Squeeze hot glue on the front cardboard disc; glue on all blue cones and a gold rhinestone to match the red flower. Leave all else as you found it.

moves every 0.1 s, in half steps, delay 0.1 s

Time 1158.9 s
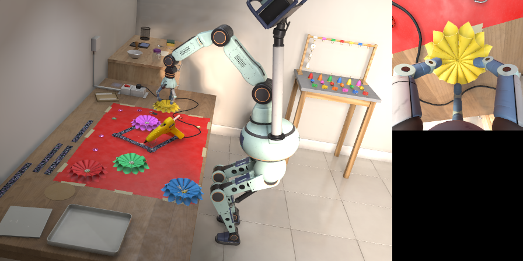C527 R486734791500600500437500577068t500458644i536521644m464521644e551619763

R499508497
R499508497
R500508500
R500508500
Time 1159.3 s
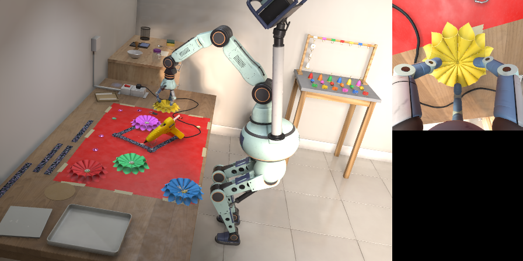C527 R486736791500600500437500577068t500458644i536521644m464521644e550620764

R500510500
R498510499
R498508499
R498506499
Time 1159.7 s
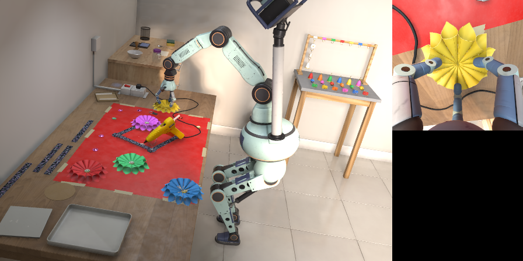C527 R486738791500600500437500577068t500458644i536521644m464521644e549621764

R500500500
hold
hold
hold
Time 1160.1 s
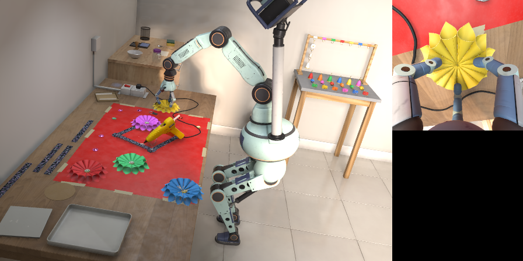C527 R486738791500600500437500577068t500458644i536521644m464521644e549621764

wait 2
Rt500500501
hold
R500502500
R504504501
R507504505500498500500
R515504512500494500500t500499500
R525502519502490501500
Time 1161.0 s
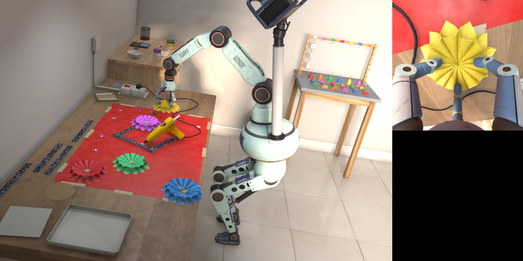C527 R487738792500600500435500576067t500459644i536521644m464521644e550621764

R533502526502486501500t500498500
R538502530500482500500
R539502531500480500500
R540502529500480500500
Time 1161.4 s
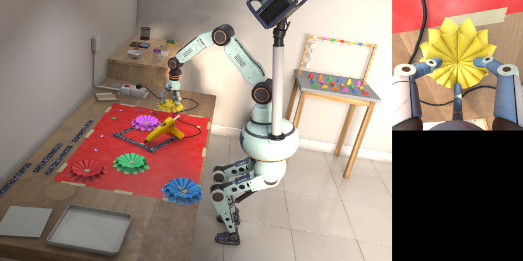C527 R495738798500600500426500567067t500458644i536521644m465521644e553618767

R538502528500480500500
R537502526500478500500
R538502519501480498500m498501501
R533502513501484498500m497501501
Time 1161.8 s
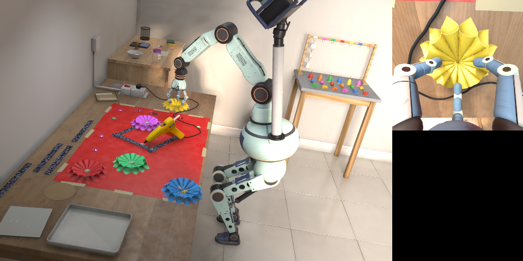C527 R504738803500600500416500555067t500458644i536521644m465521644e557615769

R530502512500486500500t500498500
R529504509500486500500
R527502507500488500500
R526502504500490500500m497501501
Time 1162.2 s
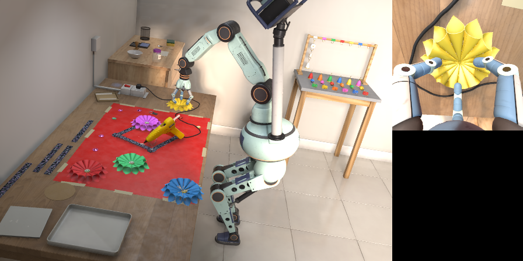C527 R510738805500600500411500546067t500458644i536521644m464521644e560613769

R523504503500492500500m497500501
R523504503500492500500
R523502503500492500500
R525502503500492500500
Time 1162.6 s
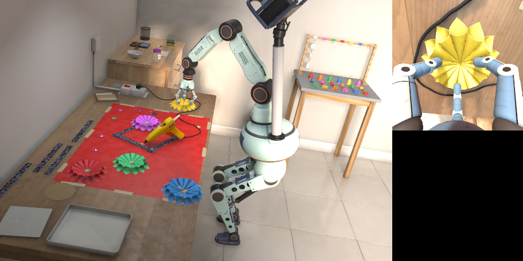C527 R515738806499600500408499540068t500459644i536521644m463521645e562611769

R520502504500494500500
R518502503500496500500
R514502501500496500500m500501500
R508502501t500497501
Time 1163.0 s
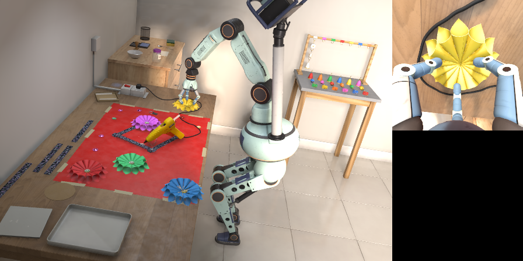C527 R519738807499600500407499536068t500458644i536521644m462521645e564610769

R504502500m501501499
hold
R500504500m501500500
R500504500500500500500
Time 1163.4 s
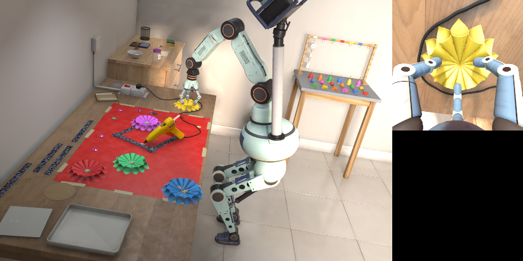C527 R519738807500600500407500536069t500457644i536521644m463521644e564610769

hold
Rt500499501
hold
R498496499
R498484499
R497452490t500501500
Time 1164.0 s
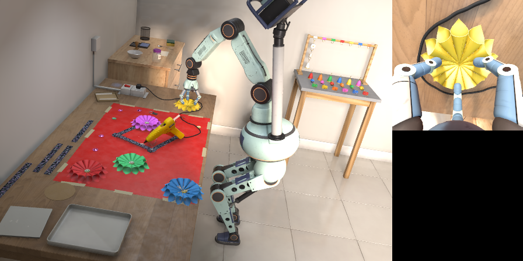C527 R519737807500600500406500535069t500457645i536521644m463521645e565609769

R495414474t500501499
R490418434
R481448387
R475470359
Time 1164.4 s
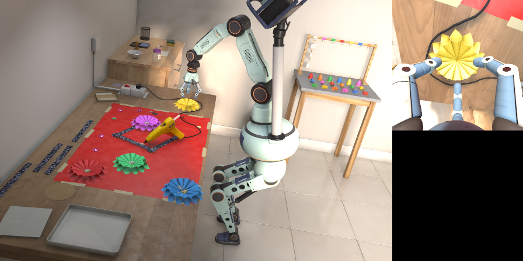C527 R518722796499600501407499536068t500458644i536521644m463521645e573600758

R475476352
R475478352
R475478352
R476480366
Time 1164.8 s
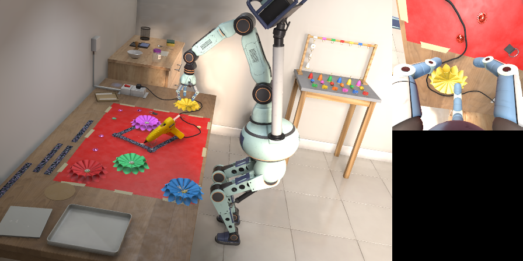C527 R512716764500600502407499536068t500458644i536521644m463521645e577597747

R481484391
R487490426
R492494460
R496498483
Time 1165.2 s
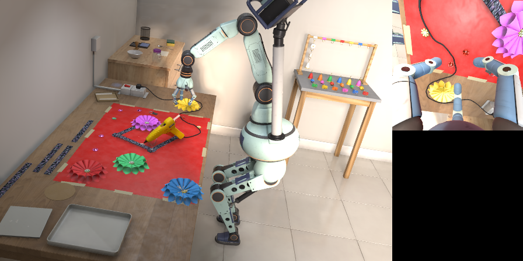C527 R508713744500600501407499536068t500458644i536521644m463521645e577597743

hold
hold
R500508504497502501500t500503497i498499497m502499497
R501516507496502500500t500508494i490494489m510494488
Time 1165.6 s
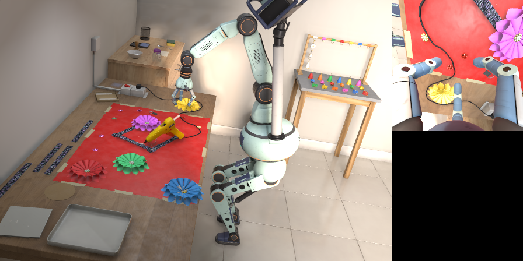C527 R508713743500600501407499536068t500458644i536521644m463521645e577597743

R503530514494504500500t500512489i490494489m510494488
R504544521494508500500t500512491i490495492m509494491
R506550524492510499500i493496497m507496497
R506550524489512500500
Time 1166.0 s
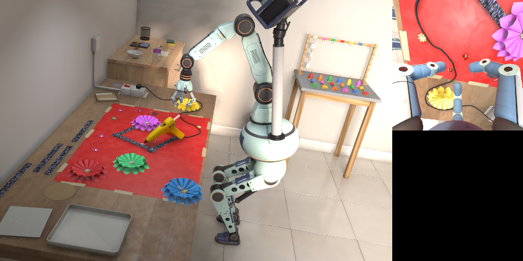C527 R509721746500600496408502540043t500471634i525515633m474515633e572599745

R506550524489512500500t500502499
R506552524489512500500t500499501i499499499
R504550521490510498500t500496501i496498498m504498498
R504548521492508499500t500502500i499500500m501500500
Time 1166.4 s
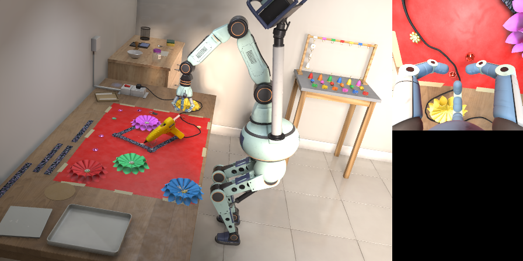C527 R510732751500599487412506548035t500473633i521512632m479512633e565604749

R503534514496506500500i500500501
R503518510497504501500m498501501
R501506503
Rt500501500i501500500m499500500
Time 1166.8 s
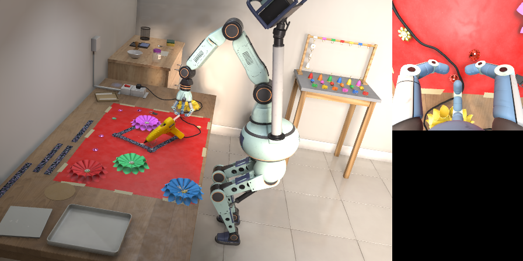C527 R511738754499599484414508551033t500475633i520512633m479512632e562606751

hold
hold
R501504503
R505510504
R509516506
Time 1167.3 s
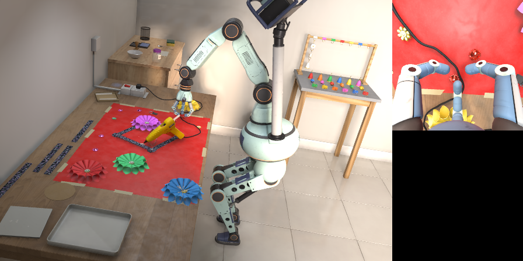C527 R511739754499599484414508551033t500475633i521512633m479512632e562607752

R510520508
R507518505
R502514501
hold
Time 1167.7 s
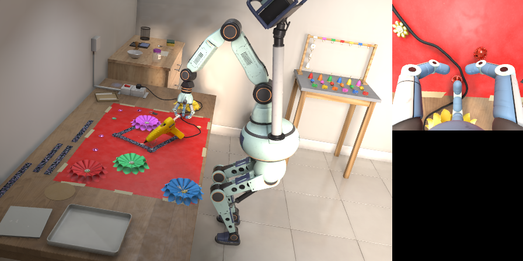C527 R513743755499599484414508551033t500475633i521512633m479512632e560608752

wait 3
R500502500
R498502499
R496502499
R493502495
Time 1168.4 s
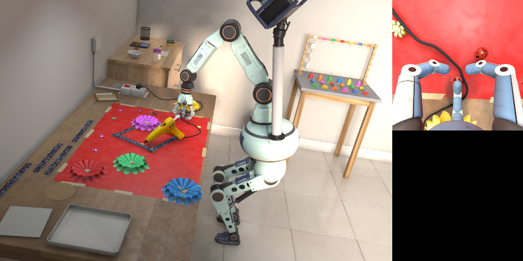C527 R512743755499599484414507551033t500475633i521512633m479512632e559609752

R490500494
R488500493m499501501
R488500493
R488500493
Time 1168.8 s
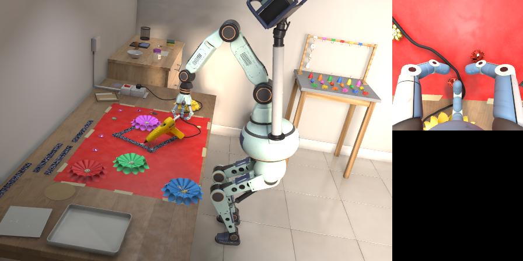C527 R510743753499599484414508551033t500475633i521512633m479512632e558609752

R488500493
R491500494
R495500496m501500500
R496500499
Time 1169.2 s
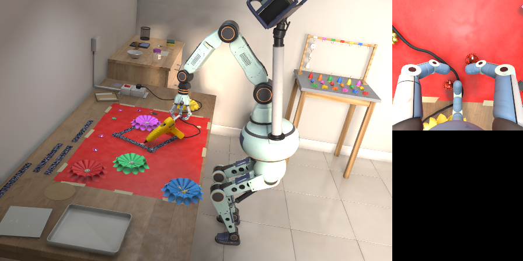C527 R508743752499599484414508551033t500475633i521512633m478512633e557610751

R498498499
R500492500
R499484497
R490480483
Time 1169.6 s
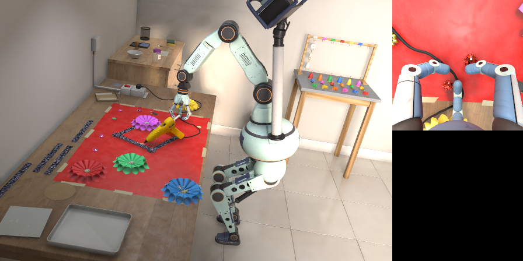C527 R508742752499599484414508551033t500475633i521512633m479512633e559609751

R480480464
R474488453
R471494454
R479498466
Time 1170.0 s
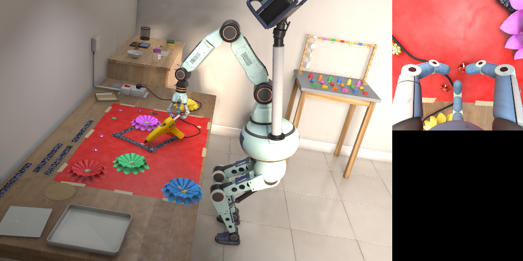C527 R503739744499599484414507551033t500475633i521512633m479512632e558609747

R488498480
R495498491
hold
hold
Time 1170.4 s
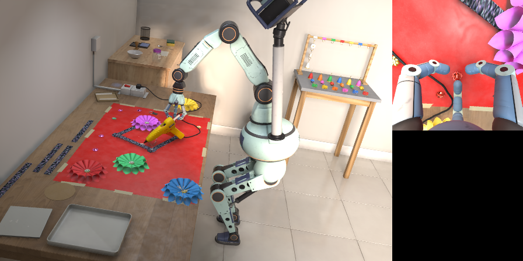C527 R501738740499599484414508551033t500475633i521512633m479512632e557610746

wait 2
R501502509504502500500
R500508517511504500500
R500522526520506499500
R502532529524508499500
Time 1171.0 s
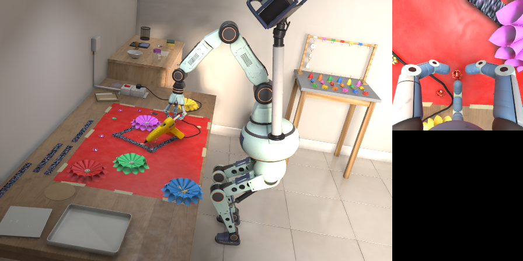C527 R501740743499599490415505553033t500475633i521512633m479512632e556610746

R500528517518506498500
R500520504
R500510500
hold
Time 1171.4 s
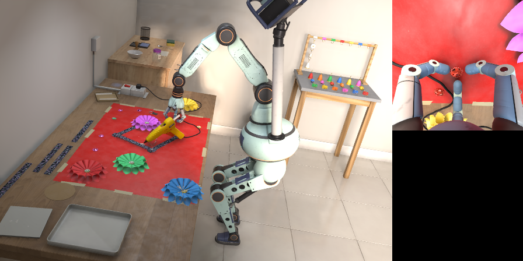C527 R501745746500600500417500556033t500475633i521512633m479512632e553613745

R500500500
hold
Rt500505500i495498500m504497500
hold
Rt500501499i499499499m501499499
Rt500502499i496498498m504498498
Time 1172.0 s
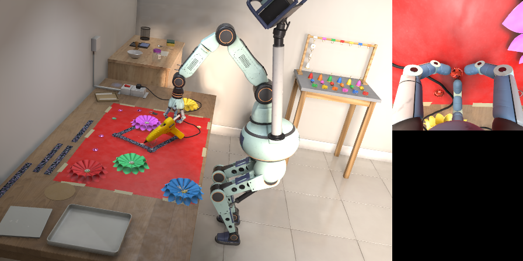C527 R501745746500600500417500556025t500480633i518511633m482510633e553613745

Rt500499499i498499499m501499499
Rt500502499i496498498m504498499
Ri497498499
Rt500500501i500499500m500500501
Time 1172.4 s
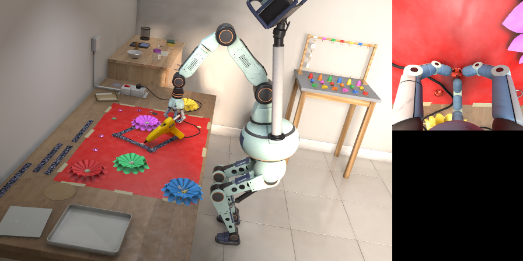C527 R501745746500600500417500556020t500480631i515509631m485509631e553613745

Rt500502500i498499500m502499500
R501500503
R500500506t500501501i502502502m498501502
R500500511t500500501i504502502m497502502
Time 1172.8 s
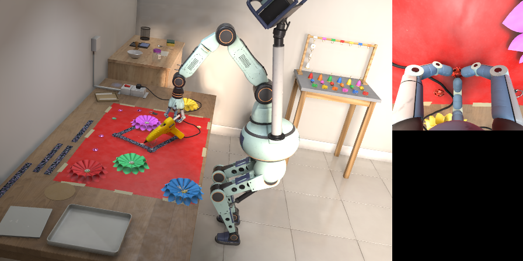C527 R501745747500600500417500556017t500481632i513508631m486508631e554613745

hold
Ri504502502
R500500500
hold
Rt500498500i501501500m498501500
Rt500495500i503502500m496502500
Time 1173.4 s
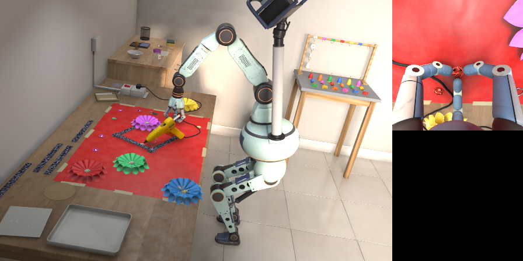C527 R501745748500600500417500556024t500481633i518511633m483510633e554613745

Rt500495500
hold
hold
hold
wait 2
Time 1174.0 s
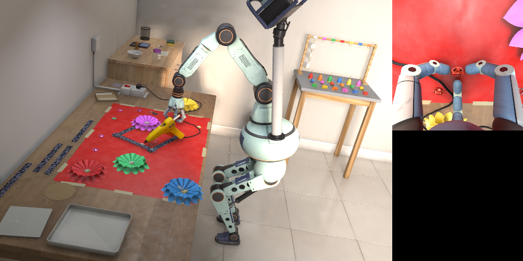C527 R501745748500600500417500556032t500476633i521512633m479512633e554613745

R500498500i500500499
R500494500
R500490500
R500486500
R500482500
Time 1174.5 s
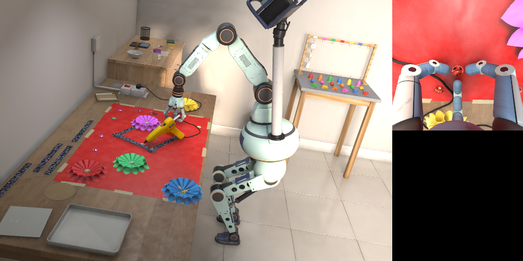C527 R501743748500600500417500556032t500476633i521512632m479512633e555612745

R500484500
hold
hold
R500510500
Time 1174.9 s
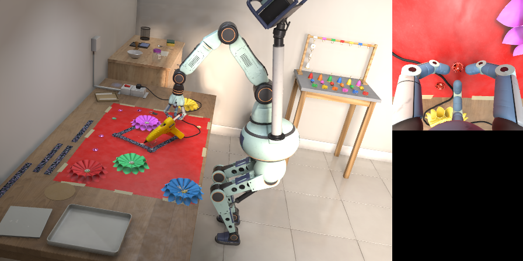C527 R501741748500600500417500556032t500476633i521512632m479512633e556611745

R500520500
R500522500
R500516500
R500508500
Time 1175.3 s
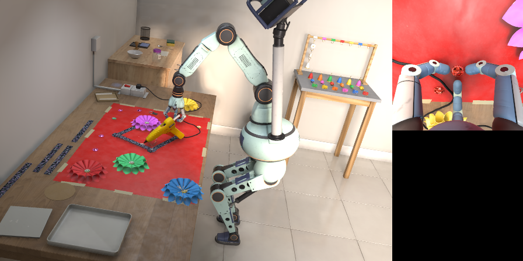C527 R501745748500600500417500556032t500476633i521512632m479512633e554613745

R500504500
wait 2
Rt500504500i496498500m503498500
Rt500502499i497498499m503498498
Rt500504498i495497497m506497497
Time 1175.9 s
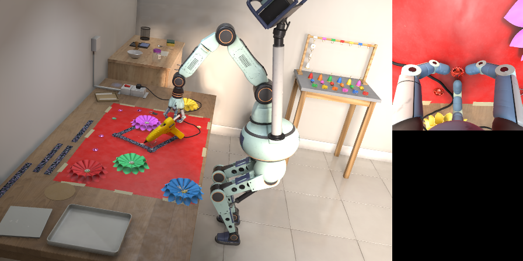C527 R501745748500600500417500556029t500477633i520512632m480511633e553613745

Rt500505497i493496496m508496496
hold
Rt500498501i501501502m499501502
Rt500498502m496502503
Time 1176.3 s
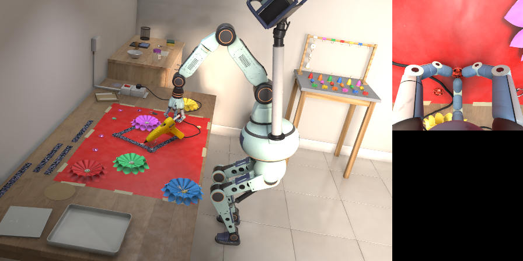C527 R501745748500600500417500556016t500482630i513508629m488507629e553613745

hold
Rt500500501i503501502m496502502
R501502503i502501503m498501501
R501502507i502501503
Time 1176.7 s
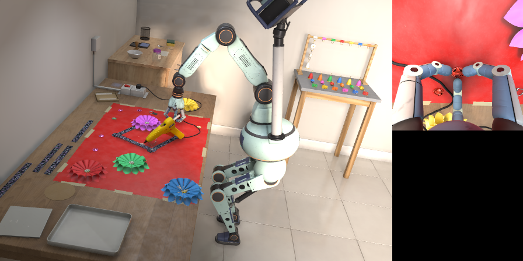C527 R501745748500600500417500556023t500480632i517510632m483510632e553613746

R502500512i501500501
R501500513
R502500512
R501500507i499500499
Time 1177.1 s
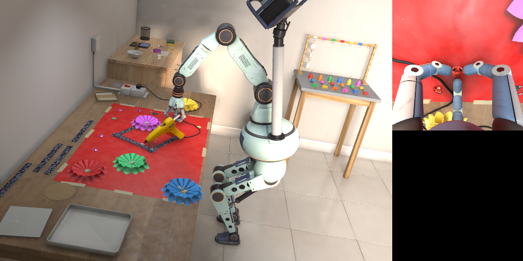C527 R501745750500600500417500556024t500480632i518510633m483510633e554613747

hold
hold
Rt500498500i502502500m498501500
Rt500496500i504502500m496502500
hold
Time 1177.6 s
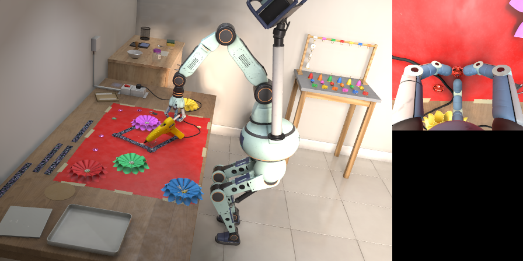C527 R501745751500600500417500556027t500478632i519511632m481511633e554613747

hold
Ri501501500
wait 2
R500496500
R500490500
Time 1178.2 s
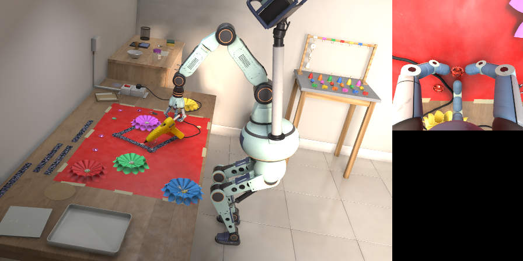C527 R501745751500600500417500556033t500476632i521512632m479512633e554613747

R500484500
R500480500
R500484500
hold
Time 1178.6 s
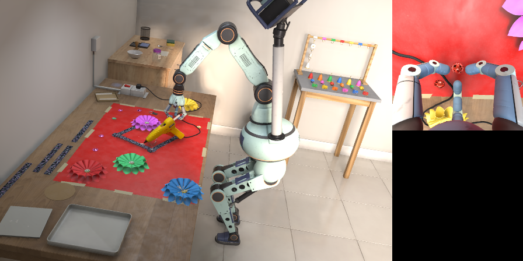C527 R501741751500600500417500556033t500476632i521512632m479512633e556611747

hold
R504500506500494500500
R513500511500484500500
R527500524500468500500
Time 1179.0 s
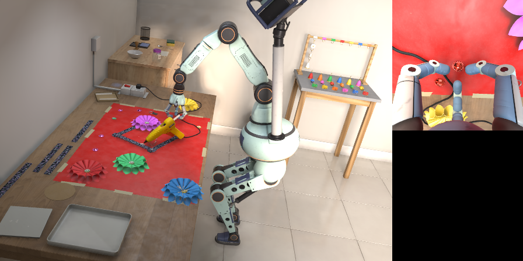C527 R503741752500600500414500551033t500476632i521512632m479512633e557610747

R537498532500452500500
R540498535500444500500
R540498535501446498500
R529498524503462499500
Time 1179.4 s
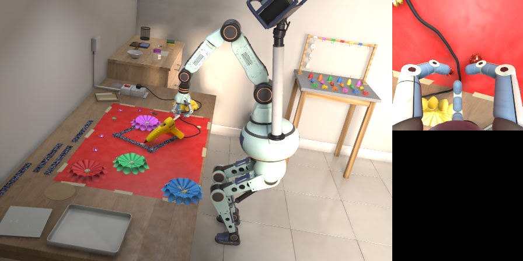C527 R511741760500600499401500515033t500476632i521512632m479512633e561607750

R515500512502482501500
R507500505500494500500
R501500503
hold
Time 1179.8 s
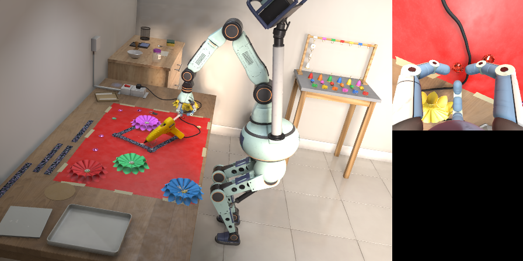C527 R513741761500600500400500507033t500476632i521512632m479512633e562606751

hold
hold
R500500500500486500500
R500502500500470500500
R500502500500452500500
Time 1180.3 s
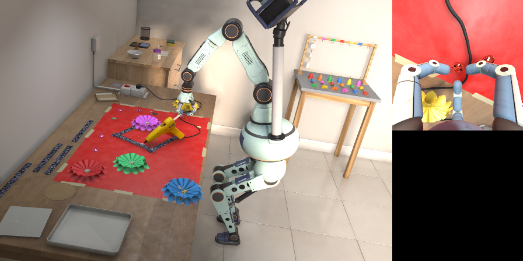C527 R513741761500600500400500496033t500476632i521512632m479512633e562606751

R500502500500438500500
R500502500500444500500
R500502500500462500500
R500500500500480500500
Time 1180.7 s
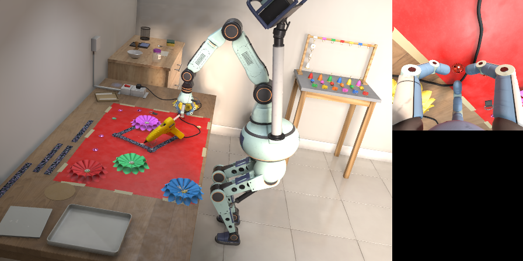C527 R513741761500600500409500458033t500476632i521512632m479512633e561607751

hold
hold
hold
R500508500
R500518500
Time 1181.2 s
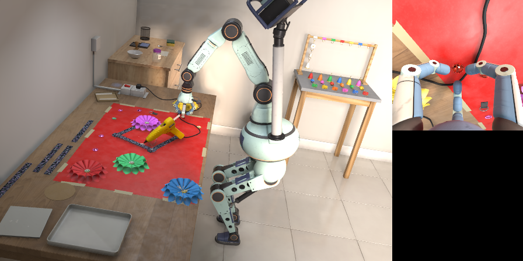C527 R513742761500600500410500456033t500476632i521512632m479512633e561607751

R500520500
R500514500
R500508500
hold
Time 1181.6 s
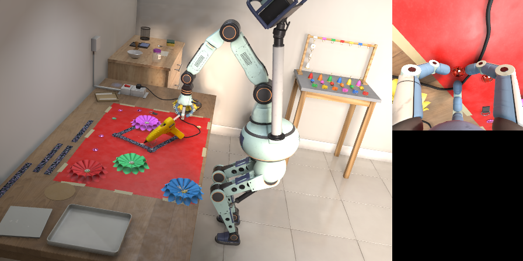C527 R513745761500600500410500456033t500476632i521512632m479512633e559609751

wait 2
Rt500501500i499499500m501499500
Rt500504499i496497498m504498498
Rt500501500i499499500m501500500
Rt500503499i497498498m504498498
